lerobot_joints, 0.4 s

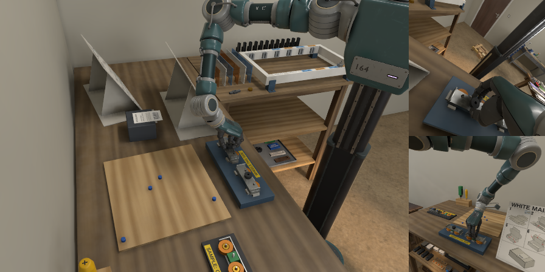R joints 61 80 -110 103 107 -66 -133, 227 -344 61, -1 0 -100, -81 59 1, 18, tips 15 32 124, 23 65 125, 6 63 124, -10 40 59, -21 40 54. Torso joints 883. Base. Camera 967 118 754, -63 -49 -60, -64 77 4
{"j1.pos": 60.5, "j2.pos": 79.6, "j3.pos": -109.6, "j4.pos": 103.1, "j5.pos": 107.3, "j6.pos": -65.9, "j7.pos": -133.0, "grip.pos": 18, "thumb_x.pos": 14.6, "thumb_y.pos": 31.6, "thumb_z.pos": 123.7, "index_x.pos": 23.1, "index_y.pos": 65.1, "index_z.pos": 125.0, "middle_x.pos": 6.1, "middle_y.pos": 63.5, "middle_z.pos": 124.5, "ring_x.pos": -9.7, "ring_y.pos": 40.3, "ring_z.pos": 59.4, "little_x.pos": -21.2, "little_y.pos": 39.9, "little_z.pos": 53.9, "t1.pos": 882.9, "forward.pos": 0.0, "left.pos": 0.0, "turn_left.pos": 0.0}

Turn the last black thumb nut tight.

{"j1.pos": 54.7, "j2.pos": 87.1, "j3.pos": -107.8, "j4.pos": 103.0, "j5.pos": 123.7, "j6.pos": -48.8, "j7.pos": -122.4, "grip.pos": 3, "thumb_x.pos": 17.8, "thumb_y.pos": 48.8, "thumb_z.pos": 118.3, "index_x.pos": 22.0, "index_y.pos": 56.6, "index_z.pos": 122.5, "middle_x.pos": 5.7, "middle_y.pos": 56.9, "middle_z.pos": 121.9, "ring_x.pos": -9.7, "ring_y.pos": 41.6, "ring_z.pos": 56.7, "little_x.pos": -21.3, "little_y.pos": 41.3, "little_z.pos": 51.7, "t1.pos": 882.7, "forward.pos": -0.1, "left.pos": 0.0, "turn_left.pos": 0.0}
